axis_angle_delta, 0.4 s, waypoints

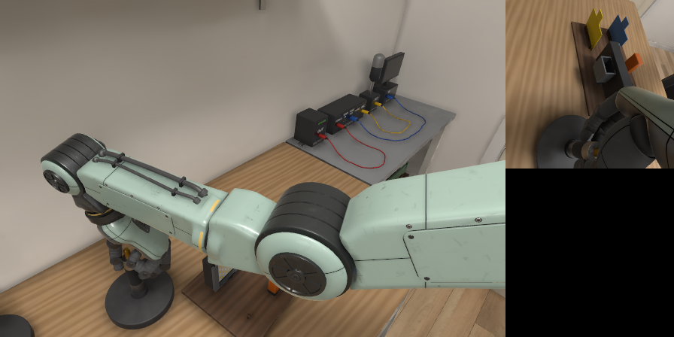R 744 102 111, 28 27 -92, -66 -64 -39, 26, tips 20 32 148, 31 76 149, 8 79 150, -13 52 68. Base. Camera 336 297 641, 45 -67 -59, -82 -58 3

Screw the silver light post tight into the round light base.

position: 0.1 -0.1 -0.1; rotation: 0.00 0.00 1.00 35.6; gripper: 3.7; thumb: -0.1 -0.5 0.0; index: 0.0 0.7 0.0; middle: 0.0 0.5 0.0; ring: 0.0 -0.1 0.6
base: 0.0 0.0 0.0
